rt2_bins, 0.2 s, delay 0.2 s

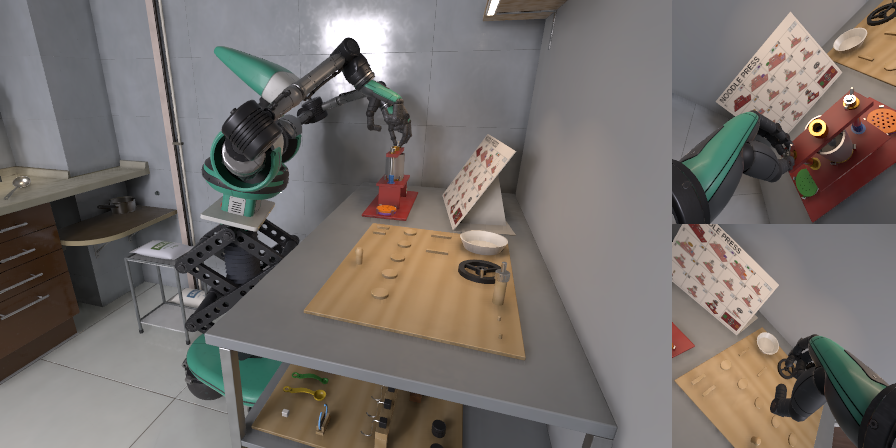R 470 -234 328, 6 0 -100, 100 1 6, 17, tips 17 24 106, 17 70 108, 6 43 74, -10 40 66, -21 39 59. L 551 239 236, 0 1 -100, -92 40 0, 8, tips 15 -35 124, 24 -58 125, 5 -57 125, -10 -40 59, -21 -39 53. Base. Camera 393 -1259 447, -5 94 -35, 100 6 0

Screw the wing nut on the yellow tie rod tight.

0 128 128 128 128 128 128 209 128 128 128 128 128 128 128 128 128 128 128 128 128 128 128 128 128 127 127 129 48 255 128 128 128 128 128 128 128 128 128 127 127 128 128 128 128 128 128 128
